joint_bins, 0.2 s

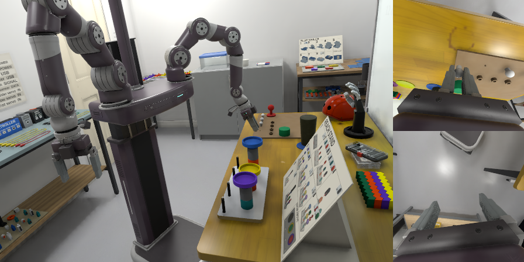R joints 66 29 10 133 -1 7 -13, 174 -444 982, 0 -1 -100, 78 62 -1, 94. L joints 57 47 51 86 -31 -26 -7, 297 461 803, 36 15 -92, -35 94 1, 20. Torso joints 806. Base. Camera 931 -759 1364, -61 70 -37, 78 61 -13

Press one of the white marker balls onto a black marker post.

128 127 130 127 128 128 128 255 101 116 138 148 163 109 119 1 128 128 128 128
